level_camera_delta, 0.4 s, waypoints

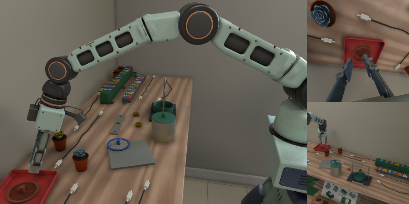R -318 452 585, -33 93 -14, 37 -1 -93, 34. Base. Camera 1391, 1 40 92, 100 -3 0

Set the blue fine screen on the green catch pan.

R566469566506476487500 B500500500
